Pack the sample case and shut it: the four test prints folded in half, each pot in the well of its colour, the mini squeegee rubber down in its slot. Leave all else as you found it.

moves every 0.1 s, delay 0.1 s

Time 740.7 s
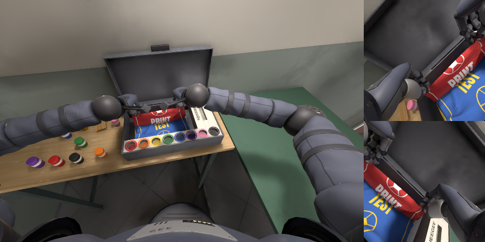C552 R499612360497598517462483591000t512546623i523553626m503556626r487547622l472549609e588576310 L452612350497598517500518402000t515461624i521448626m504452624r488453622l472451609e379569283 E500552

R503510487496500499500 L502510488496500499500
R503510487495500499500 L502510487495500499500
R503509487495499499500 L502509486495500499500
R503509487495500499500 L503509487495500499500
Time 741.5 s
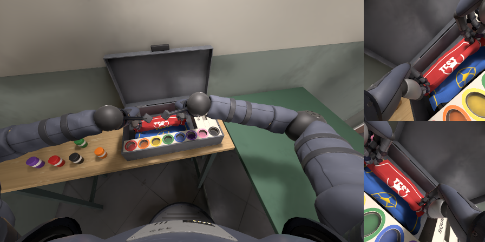C552 R501621348499600503462497592000t512546623i523553626m503556626r487547622l472549609e590579308 L454621339499600503501503400000t515461624i521448626m504451624r488453622l472451609e379571282 E500552

R503507488495500499500 L502507488495500499500
R502506490496500499500 L502506490496500499500e499498500
R502505493497500499500 L501504493
R501503495t508532482 L501503495498500500500
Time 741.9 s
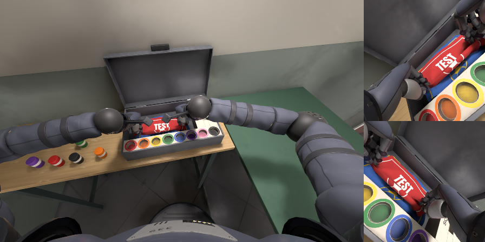C552 R502623343501600497462504593000t512547623i523553626m503556626r487547622l472549609e591579308 L455623334501600496501496400000t515461624i521448626m504451624r488453622l472451609e378571281 E500552

R501501497499499500500
hold
hold
hold
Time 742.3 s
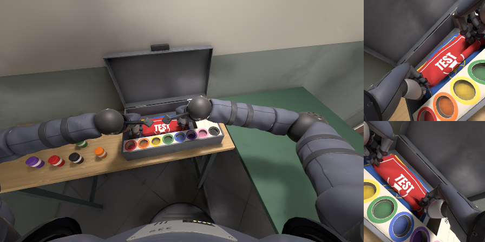C552 R502624342501600495461505592000t512547623i523553626m503556626r487547622l472549609e591579307 L455624333501600495501495400000t515461624i521448626m504451624r488453622l472451609e379571281 E500552

Rt507528485i496483492m502488494r500502500l500502500 Lt504468484i498520491m501506497r500498500l500498500
Rt505511494i497494496m501496496r500508501l499506500 Lt502484492i499507496m501497499r499493500l499494500
Rt504490500i498507499m501505498r500512501l499513501 Lt500503499i500491500m500488501r499481502l500486500
Rt504483502i498511500m501507499r500516501l500514500 Lt500510500i500489500m500488501r500487500l500484500
Rt504481502i499511500m501507500r500510500l501509500 Lt499513501i500487499m500487501l501489500
Rm500504501r500506499l501506499 Lt499510501i500493499m500493500r501496499l501494500
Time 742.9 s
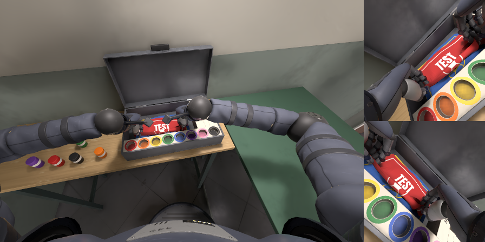C552 R502624342501600495461505592004t514540623i521558625m504560625r487558622l471560610e591579307 L455624333501600495501495400005t516462623i521442626m504442625r487439623l472439609e378571281 E500552

Rt500496500i500502500m500501500r500502499 Lt500503500i500498499m500497500
Li500501500
Lt500499500
Rt500501500
